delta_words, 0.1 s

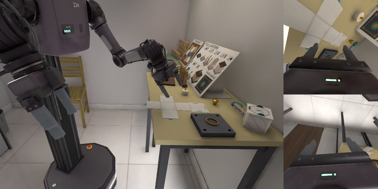R -175 217 287, 41 91 -5, -19 14 97, 104. L 167 295 651, 53 84 -4, 74 -45 50, 85. Base. Camera 1299, 2 45 89, 100 -3 0

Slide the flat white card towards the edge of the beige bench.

R right 14 down 17 away 19 tipnear 6 ccw 12 tipright 8 L right 4 down 5 away 5 tipaway 9 cw 15 tipright 10 B500500500
